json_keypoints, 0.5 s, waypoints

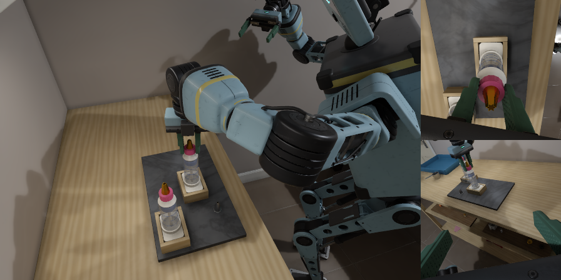R 472 -158 329, 19 88 -44, 97 -22 -1, 110. L 487 388 181, 0 1 -100, -90 -43 -1, 32. Camera 211 879 662, 31 -71 -63, -92 -39 -1
{"right": {"points": [448.5, -263.1, 381.0, 408.5, -143.3, 329.3, 535.2, -172.2, 327.7]}, "left": {"points": [486.9, 386.8, 300.6, 464.0, 376.4, 180.5, 510.6, 398.6, 180.8]}}

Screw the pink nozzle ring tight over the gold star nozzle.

{"right": {"points": [449.0, -263.7, 381.1, 408.8, -144.0, 329.4, 535.6, -172.7, 327.7]}, "left": {"points": [486.7, 387.1, 298.6, 472.2, 400.7, 178.6, 502.5, 374.1, 178.7]}}
